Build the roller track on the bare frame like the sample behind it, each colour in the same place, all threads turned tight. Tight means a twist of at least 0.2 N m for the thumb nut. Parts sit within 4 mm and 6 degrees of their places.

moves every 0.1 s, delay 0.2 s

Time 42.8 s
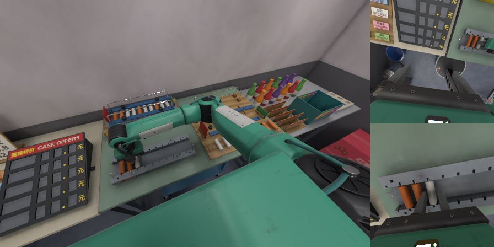C550 R437648315500600500593500536030e526591349 L374580262501600499593499537110e348534173 E478550

R555492512
R556493513
R555494513
R554495512
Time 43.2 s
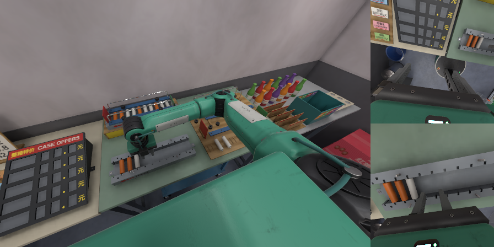C550 R457643319500600501593500536034e547589353 L374580262501600499593499537110e348534173 E478550

R546497510
R538499508e539492498
R532499507
R531499507
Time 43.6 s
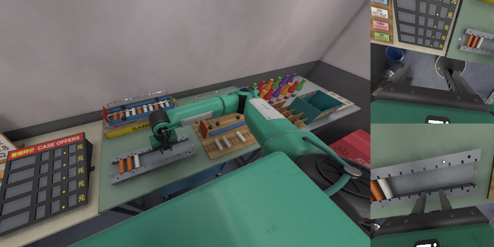C550 R478642325500600501593500536034e567586353 L373580262501600499593500537110e348534173 E478550

R538500508
R548501511
R555502512
R556503512
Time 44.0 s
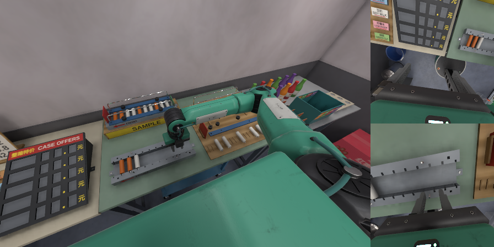C550 R492642328500600501593500536034e585584349 L373581262501600499593499537110e348534173 E478550

R556504512e558485473
R555505512e555483470
R555506513e552484466
R554508512e548485464
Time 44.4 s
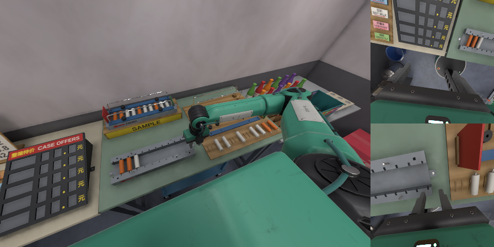C550 R515644333500600501593500536034e610578338 L373580262501600499593500537110e348534173 E478550

R551508511e542485464
R545508510e533487468
R533506507500500500500
R520503504
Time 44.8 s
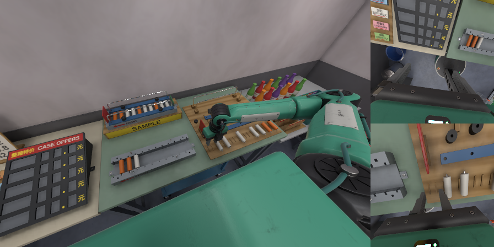C550 R538647339500600501593500536034e628571323 L373580262501600499593500537110e347534173 E478550

R509500502
hold
hold
R500500499
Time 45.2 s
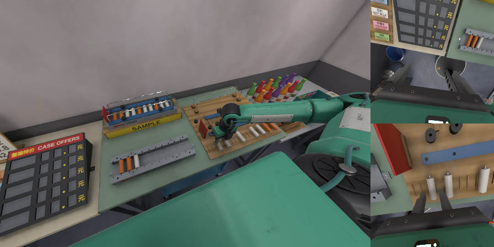C550 R544648341500600500593500536034e631570319 L373580262501600499593500537110e347534173 E478550

hold
hold
R500500499
hold
R500500499
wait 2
R500504499
R500508499
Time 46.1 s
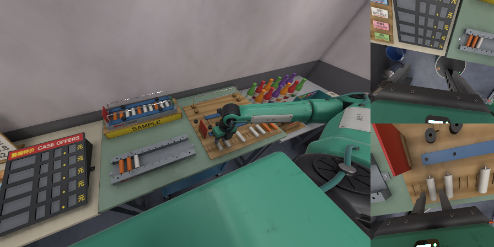C550 R544649340500600500593500536034e631570319 L373580262501600499593500537110e347534173 E478550

R500513499
R500516499
R500515499
R500511499
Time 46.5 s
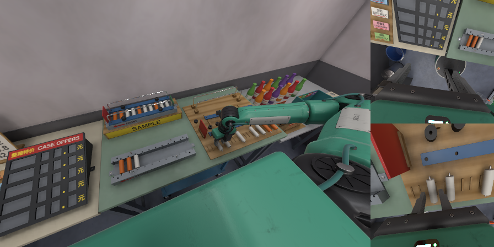C550 R543654340500600500593500536034e630572320 L373580262501600499593500537110e347534173 E478550

R500506499
hold
hold
R501499499
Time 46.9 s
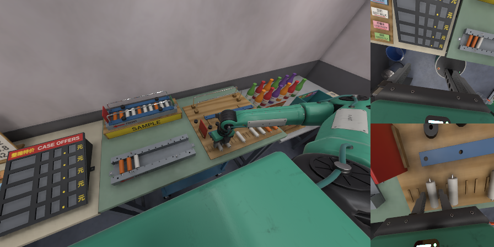C550 R543657340500600500593500536034e630573320 L373580262501600499593500537110e347534173 E478550

R501499499500500500478
hold
hold
hold
R499498499
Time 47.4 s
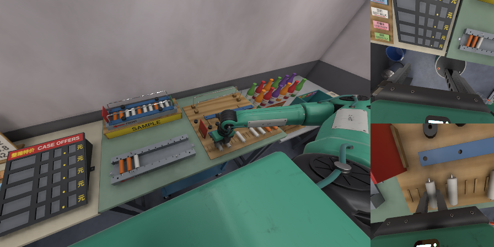C550 R543657340500600500593500536020e630573320 L373580262501600499593500537110e347534173 E478550

R499493499
R499487499500500500490
R492480498
R481476495
R466479492e476504526
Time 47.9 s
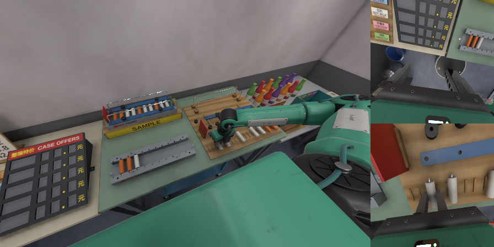C550 R543653340500600500593500536020e630572321 L373580262501600499593500537110e347534173 E478550

R454484489
R448488488
R447490487
R447491487
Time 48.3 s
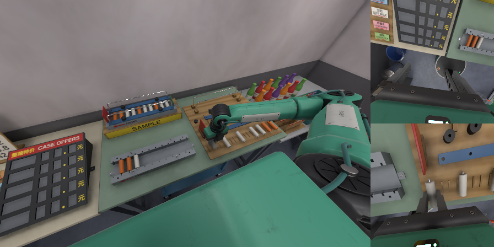C550 R527646337500600500593500536020e616576334 L373580262501600499593500537110e347534173 E478550

R447492486e444513531
R447493487e442510528
R447494487e440510523
R447496487e440509519
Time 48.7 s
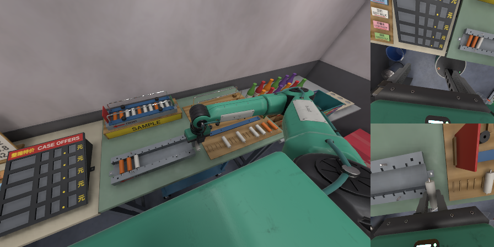C550 R505642331500600500593500536020e593581347 L373580262501600499593500537110e348534173 E478550

R448497487
R454498488
R461498490
R469499492
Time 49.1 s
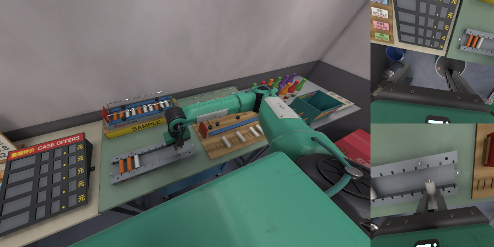C550 R482641326500600500593500536020e569585353 L373580262501600499593500537110e348534173 E478550

R473500493
R468501492
R459502490
R452503488
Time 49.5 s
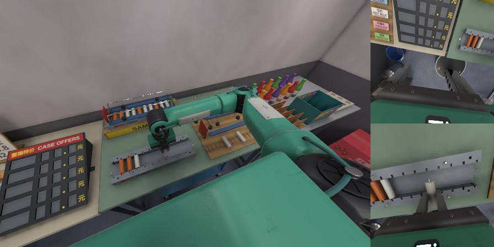C550 R468641323500600500593500536020e554587354 L373580262501600499593500537110e348534173 E478550

R451505488501500501500
R461509490
R473514493
R487515497
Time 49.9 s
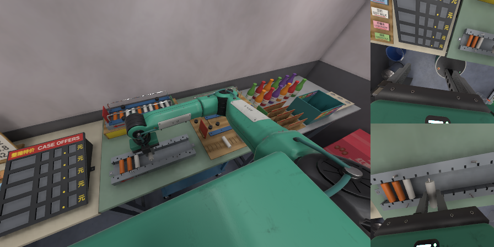C550 R449643319500600500593500536020e534590351 L373580262501600499593500537110e348534173 E478550

R497514499
R501508499
hold
hold
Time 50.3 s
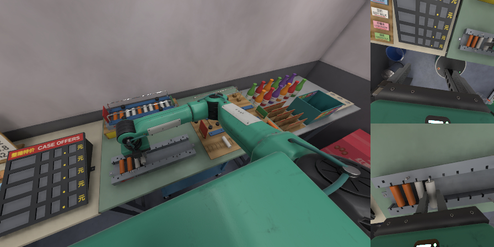C550 R443649317500600500593500536020e531593349 L374580262501600499593500537110e348534173 E478550

hold
hold
R502499500
hold
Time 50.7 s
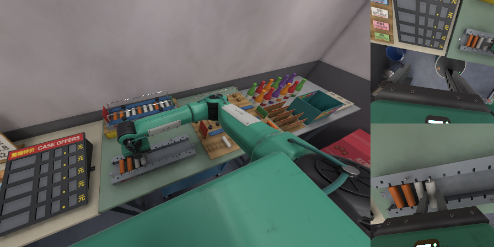C550 R443649317500600501593500536020e531593349 L374580262501600499593500537110e348534173 E478550

R502498500
hold
hold
hold
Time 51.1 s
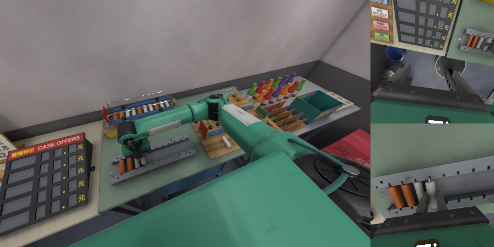C550 R443649318500600501593500536020e531593349 L374580262501600499593500537110e348534173 E478550

R502503499
R502507498500500499500
R502509498
R501509498
R502509499
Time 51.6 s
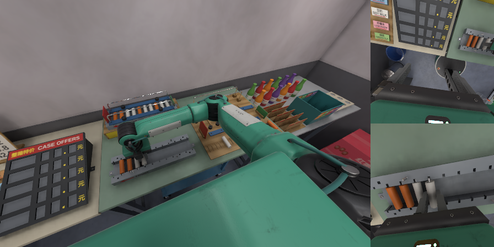C550 R443652317501600501593499536020e531594349 L374580262501600499593500537110e348534173 E478550

R502507499
R502504500
hold
hold
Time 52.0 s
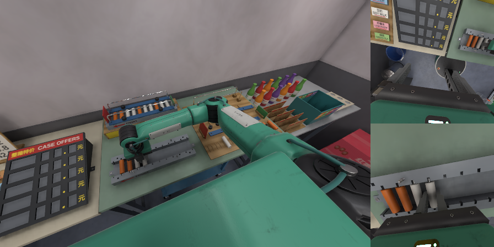C550 R444655317501600500593499536020e531595348 L374580262501600499593500537110e348534173 E478550

R501500499501500500510
R501499499501500500508
R501499500500500500500
R501499500
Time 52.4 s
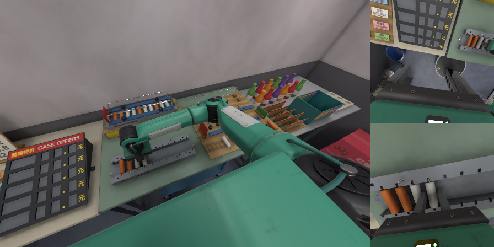C550 R444655317501600501593499536028e531595348 L374580262501600499593500537110e348534173 E478550

R501498500
R501493499
R502486500e500490504
R508479502500500501500
